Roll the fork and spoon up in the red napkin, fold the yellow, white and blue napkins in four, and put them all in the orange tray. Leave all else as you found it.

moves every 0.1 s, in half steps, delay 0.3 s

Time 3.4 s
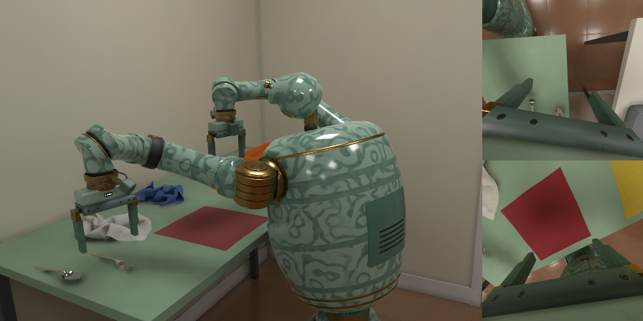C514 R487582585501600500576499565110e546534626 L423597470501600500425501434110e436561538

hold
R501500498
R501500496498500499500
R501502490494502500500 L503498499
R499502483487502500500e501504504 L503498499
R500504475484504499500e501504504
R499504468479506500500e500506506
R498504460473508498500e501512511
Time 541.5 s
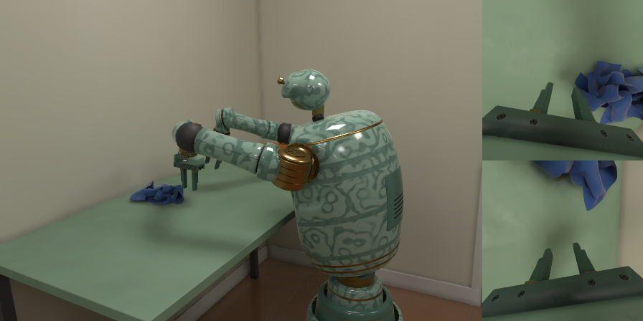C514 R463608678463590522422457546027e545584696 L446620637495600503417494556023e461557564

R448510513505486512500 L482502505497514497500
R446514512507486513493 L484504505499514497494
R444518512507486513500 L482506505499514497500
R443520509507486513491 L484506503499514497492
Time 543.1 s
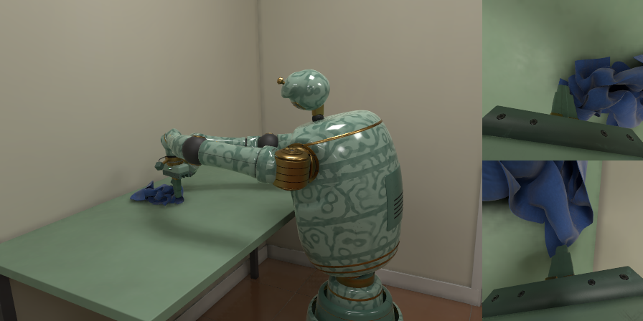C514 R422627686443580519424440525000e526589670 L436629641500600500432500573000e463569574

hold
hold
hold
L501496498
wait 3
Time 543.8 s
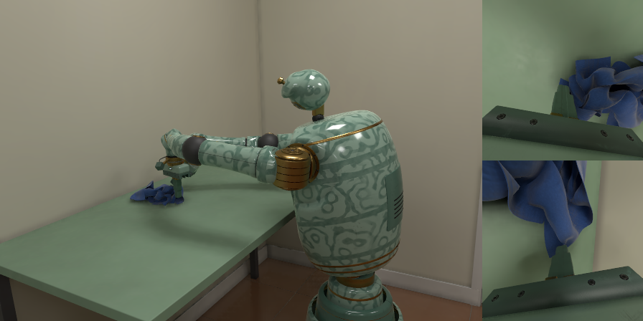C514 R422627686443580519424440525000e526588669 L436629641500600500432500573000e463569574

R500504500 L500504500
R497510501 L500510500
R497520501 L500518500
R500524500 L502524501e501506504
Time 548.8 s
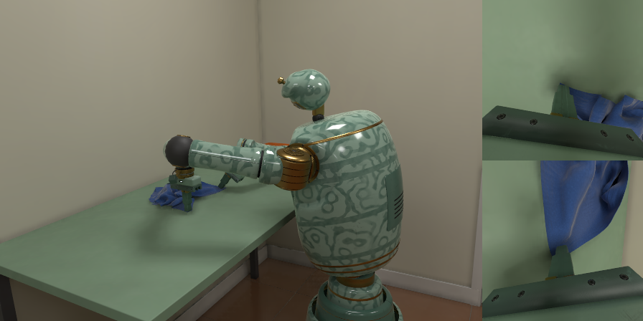C514 R476633678448580530431440541000e563609701 L447635617500600500418500557000e455563546

R531500495 L509502486
R513500498500502500500
hold
hold
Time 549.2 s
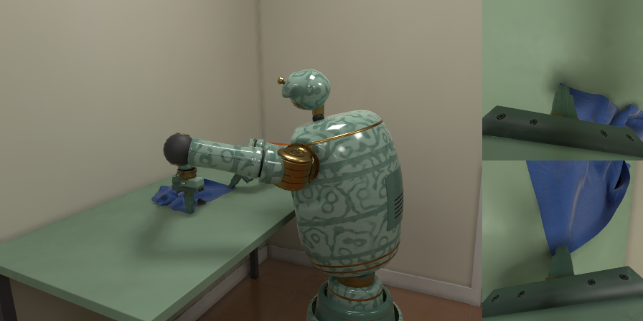C514 R485633677449580532432440542000e568609703 L450635613499600500416500554000e455561542

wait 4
R498488499 L497490501
R497476501499500497510 L497478503500500500510
R499476502493500487509 L496474507500500500509
R503486499486500477506 L498482506500500500506
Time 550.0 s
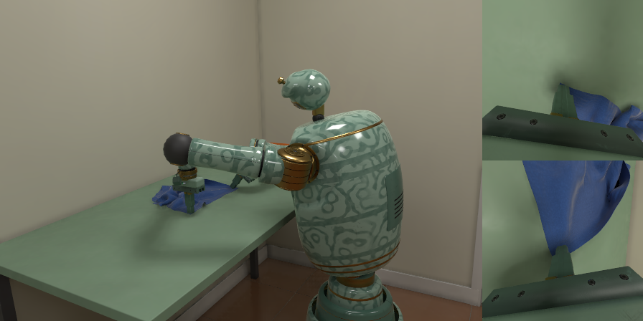C514 R486632677449580532433440543000e568608703 L450634613500600500416500554000e455561542

R501492498482500471500 L498488508
R500492500480500471509 L496490507500500500509
R500492500480500471500 L496490507
R500494500482500471508 L495490509500500500508
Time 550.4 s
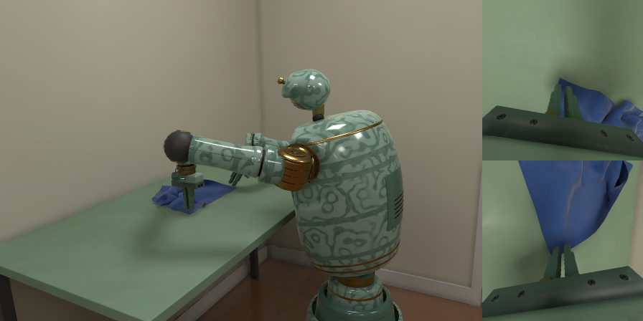C514 R486629677458587527426451546016e563602704 L449631614500600500415500553016e455559543

R496494499482500469500 L495492509
R496496501482500469509 L495494509500500500509
R495496503480500471500 L494496511
R495498503481500473500 L494496511
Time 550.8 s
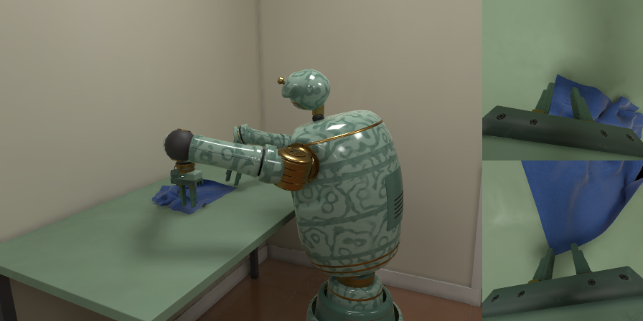C514 R485628677478597514418474551033e557595703 L448629616500600499416500553033e456559545

R496498501488500484500
hold
hold
R502498501 L502500501
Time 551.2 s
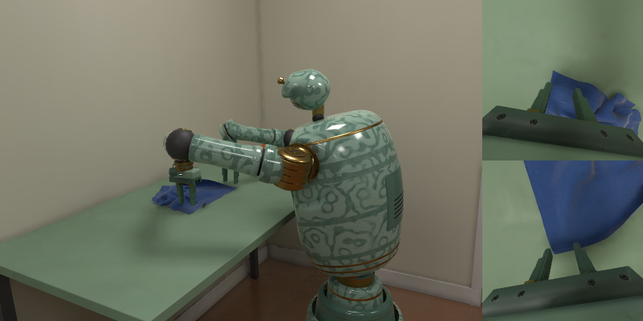C514 R484627677499600500415499553042e551590700 L447628618500600499416501554042e456559547

hold
hold
R501508503 L501506498
R501518504501500498500 L501514498
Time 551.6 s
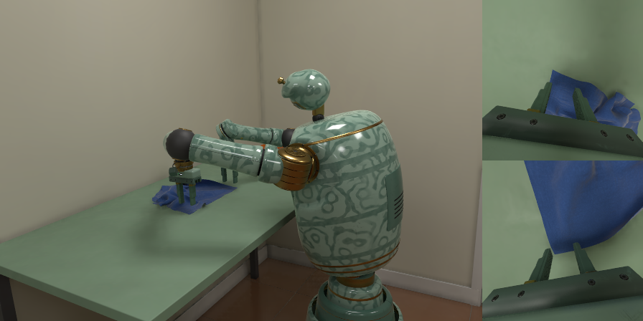C514 R484627677499600500415500553042e551590700 L447628618500600499416500554042e456559547

R501528503 L501524498
R500530500 L501528498
R500522500 L501522498
R503512499 L500512500
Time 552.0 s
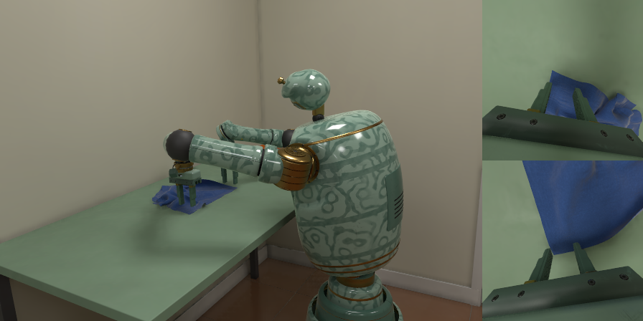C514 R484631678500600500415500553042e551592699 L447631618500600499416500554042e456561547

R503506499 L502506501
R500504500 L502504501
R500504500500500500497
R502504501500500500490 L500502500500500500497
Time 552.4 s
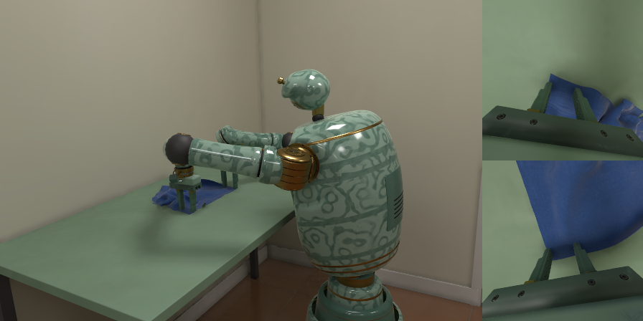C514 R484634678500600500415500553042e551594699 L446635618500600499416500554042e455563548

L500502500500500500496
R502504501500500500509
L503502499500500500503
hold
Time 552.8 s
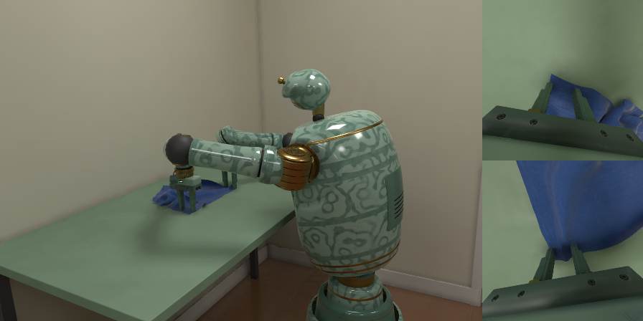C514 R484634678500600500415500553032e552594699 L446635618500600500416500554038e455563548

hold
hold
hold
hold
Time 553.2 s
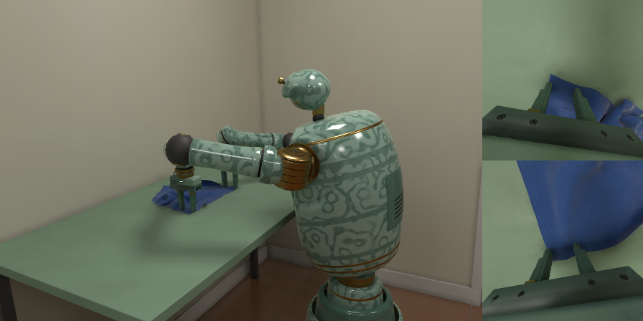C514 R484634678500600500415500553041e552595699 L447635618499600500415500553041e455563547

hold
hold
R500504500500502500495 L501502498501500498495
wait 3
R502504501501500498495 L500502500498500499494
hold
hold
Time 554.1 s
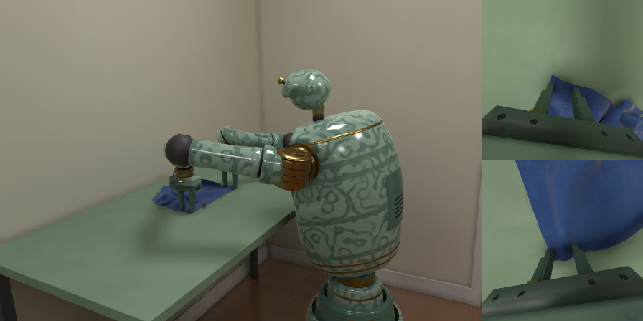C514 R484634678499600500416500554036e552595699 L447635618500600500415500553036e455563547

L501502498500500500500
R500502500500500500494 L501502498500500500495
hold
hold
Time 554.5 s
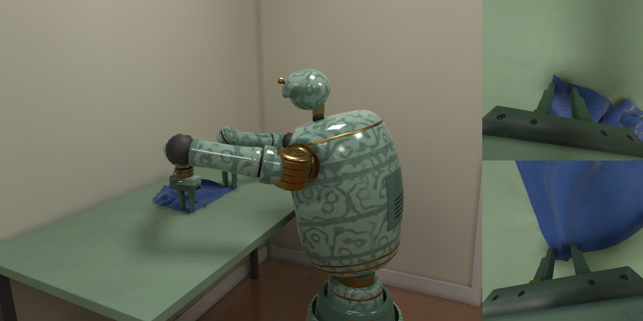C514 R484634678500600500416500554031e551594699 L447635618500600500416500554030e455563547

hold
R502502501500500500495 L502502501500500500495
hold
hold
hold
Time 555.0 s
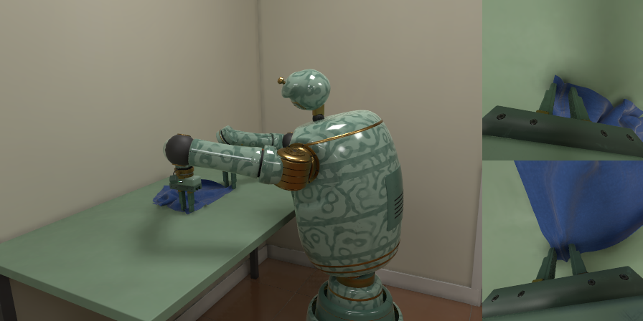C514 R484634678500600500416500554020e552594699 L447635618500600500415500553020e455563547

R500502500500500500495 L501502498500500500495
hold
hold
hold
R502502501501500498495 L500502500498500499495
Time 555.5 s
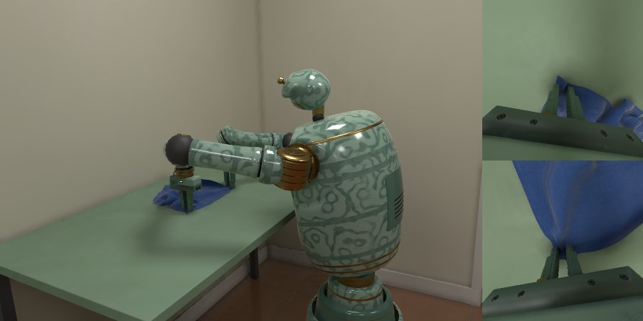C514 R484634678499600500416500554015e552594699 L447635618500600500415499553015e455563547

hold
hold
hold
R500502500500500500497 L501502498500500500497
hold
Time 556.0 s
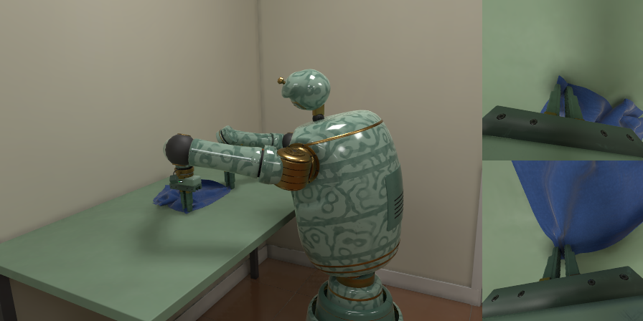C514 R484634678500600500416500554010e551594699 L447635618500600500415500553010e455563548

R500502500500500500504 L500502500500500500503
hold
R502502501500500500495 L502502501500500500495
hold
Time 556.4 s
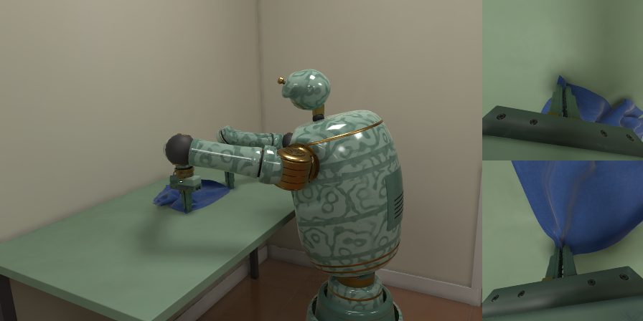C514 R484634678500600500416500553006e551594699 L447635618500600500415500553004e455563548

hold
hold
hold
hold
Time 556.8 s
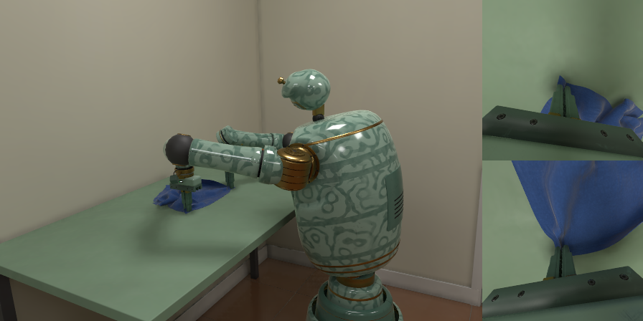C514 R484634678500600500415500553002e552594699 L447635618499600500415500553002e455563548

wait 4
R499480502501500503500 L496478499502500501500
R499456504505500506500e500480506 L492454498503500503500
R499440502505500506500 L492440500505500506500
R499438502505500506500 L492438500504500508500
R497438503505500510500 L493436502505500510500
R495438503508500513500 L492438504508500513500e511458487
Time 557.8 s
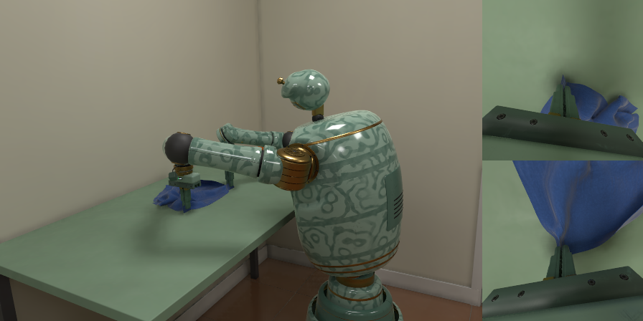C514 R483629678497600501415497553002e552591700 L445629618498600501415498553002e456559546

R495436503510500516500 L494436505510500516500e512460483
R494436505510500516500 L495436503508500515500
R492434506510500516500 L495436503508500515500
R494440505508500513500 L495442503508500513500
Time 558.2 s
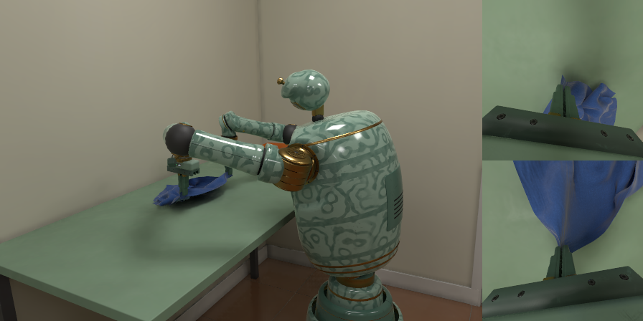C514 R483614679489599507416486553002e552583702 L443614618488599507416486553002e458551542

R497460503 L497462501506500508500
R500486500501500503500 L500484500
hold
hold
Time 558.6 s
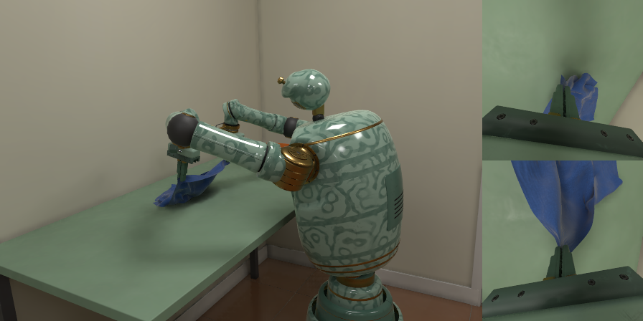C514 R481602680480597513418476552002e553576702 L443603619480597513418476552002e459546540

R501498498
hold
hold
hold
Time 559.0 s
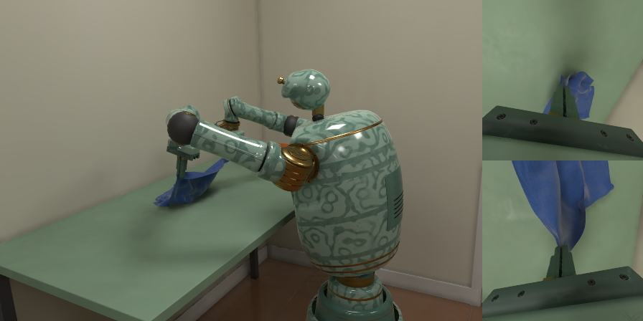C514 R481602680480597512418476552002e553576702 L442603619480597512418476552002e459546540

hold
R499466504504500508500e500490500 L498466499506500508500
R496432507508500513500e500472500 L491434501510500516500
R493414508512500516500 L489416503509500518500
R489418509512500516500 L486418504510500516500
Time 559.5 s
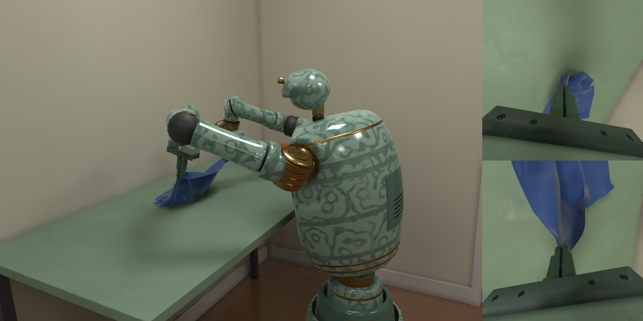C514 R481602680480597513418476552002e553576702 L442602619480597513418476552002e460545539

R486422512511500518500 L483420507510500516500
R484422512511500518500 L482422509512500516500
R479420514511500518500 L479420514511500518500
R472418516511500518500e485476483 L472420516510500520500e515476507
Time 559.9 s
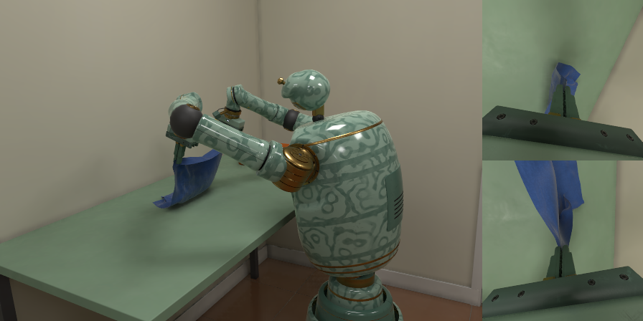C514 R479585682469593520421463549002e553567702 L439585620468593520422463549002e463539536

R464420522513500519500e477484478 L464420522512500521500e515476511
R460424527513500519500e476490478 L459424525512500521500
R457428529512500521500 L456428528512500521500
R457438529512500521500 L456436528513500519500
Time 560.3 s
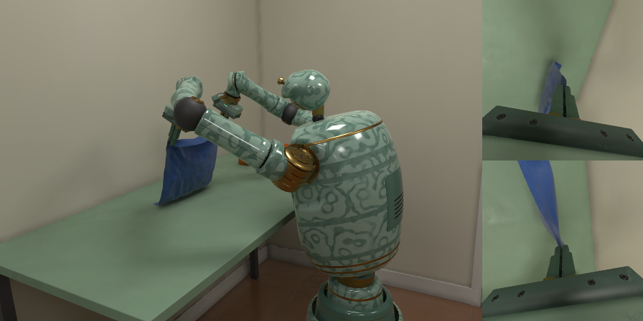C514 R474568685457586527427449546002e550561698 L434569623457586527427449546002e466534537

R459448525512502516500 L461446525512500516500
R461456523510502514500 L462456522508500515500
R464462522508500513500 L464462522507500513500
R466468523507500513500 L464466522507500513500
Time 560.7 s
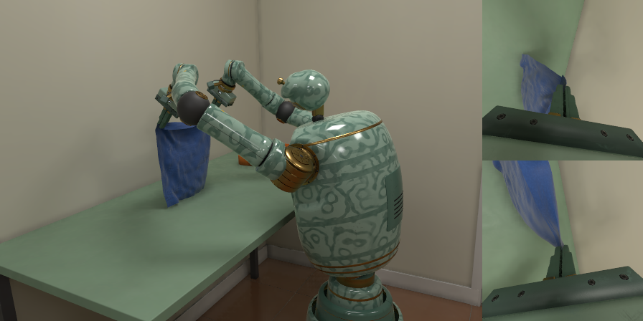C514 R465554692446577534435437541002e544559693 L425555629446577534435436541002e467533542

R466474523507500513500 L466472523508500513500
R466480521509500511500 L466480521509500511500
R479488512 L479488512
hold
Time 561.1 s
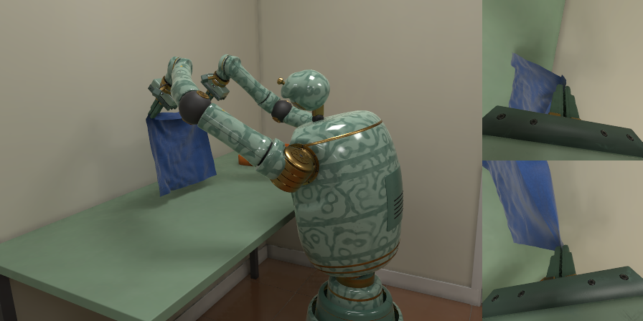C514 R457547697440571538440429538002e540558688 L417547634440571537441429538002e467534548

L503498499501500503500
R503498499499500502500
L503498499
hold
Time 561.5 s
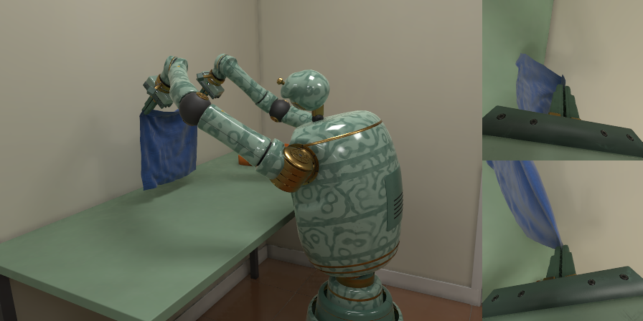C514 R453545699438567540443426536002e540557687 L413545636438567540443426536002e467534549

hold
hold
R503498499
R503498497 L503498499
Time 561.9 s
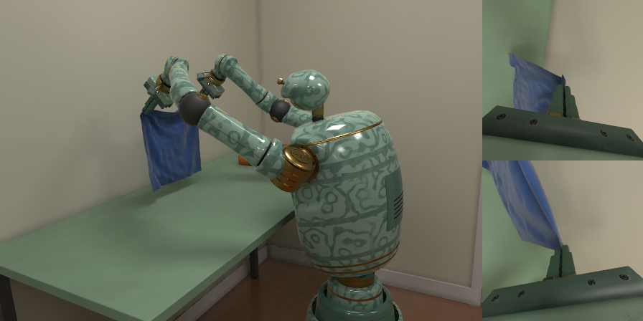C514 R453545699437567540444426536002e540557687 L413545636437567540444426536002e467534549

hold
hold
hold
hold
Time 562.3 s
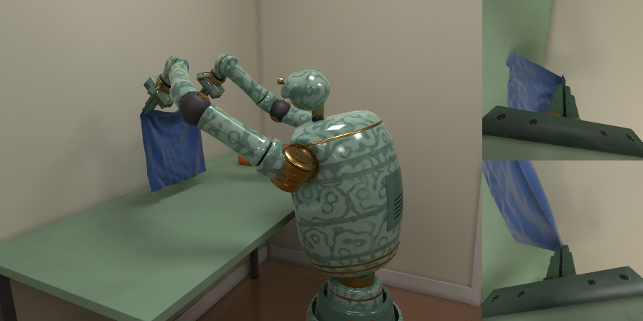C514 R453545699437567540444426536002e540557688 L414545636437567540444426536002e467534549

hold
hold
hold
hold
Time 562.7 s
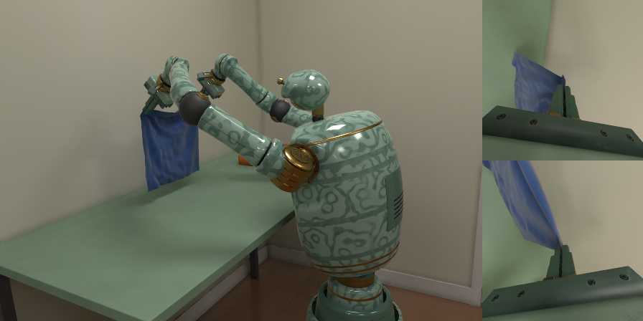C514 R453545699437567540444426536002e540557688 L414545636437567540444426536002e467534549

hold
hold
hold
hold
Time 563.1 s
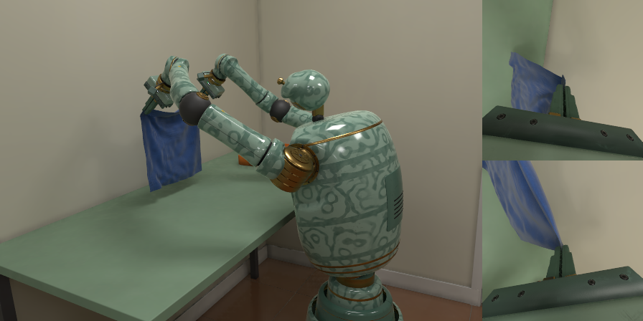C514 R453545699437567540444426536002e540557688 L414545636437567540444426536002e467534549

R504518501 L501516496498500499500
R506536500499500497500 L502536494497500497500
R506546500497500495500 L504546493497500495500
R508544496497500495500 L507544492497500495500e493506483
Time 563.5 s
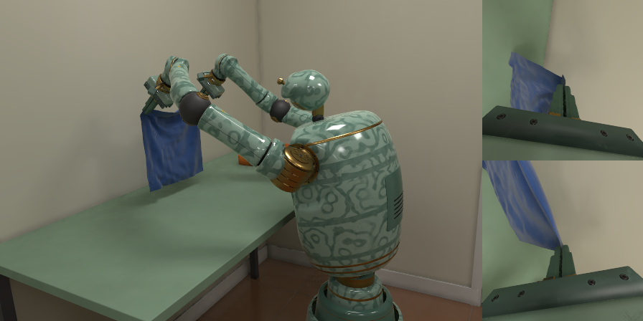C514 R453545699437567540444426536002e540559688 L414545636437567540444426536002e467535549

R518542489495500494500 L517542486497500495500
R528540484496500492500 L526540483496500492500
R534542479494500492500 L536542480494500492500
R536542478494500492500 L539542477494500492500
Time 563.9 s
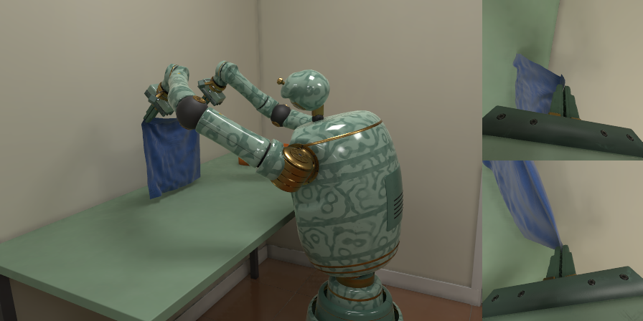C514 R455555698439569539441428537002e542564692 L414555635439570538441428537002e465537545

R539542475494500492500 L541544475494500492500
R541542475494500492500 L539542475495500490500
R541544475495500490500 L539544475495500490500
R539544475495500490500 L541546475494500492500
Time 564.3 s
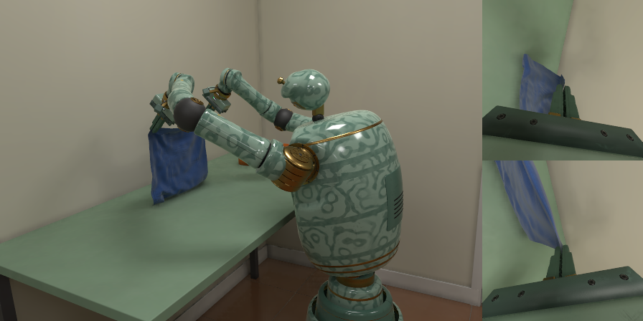C514 R462564694443574536438433540002e546569696 L421564630443574536438433540002e464538539

R540546473494500492500 L542546473494500492500
R544548472494500492500 L544546472495500490500
R547550471493500489500e524514518 L547550471493500489500
R549552469493500489500 L549554469493500489500e500502479
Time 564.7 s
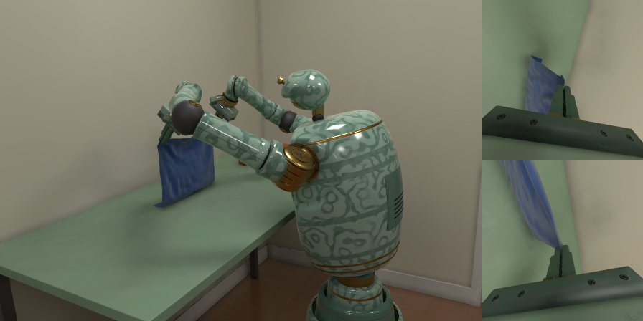C514 R471575688448579533433439542002e551572701 L431575624448579533433439542002e463539534

R550554468493500489500 L552556468493500489500e500502479
R553556466493500487500 L553556466493500487500e500504481
R553556466492500487500 L553556466492500487500
R551556466491500489500 L552556468492500487500
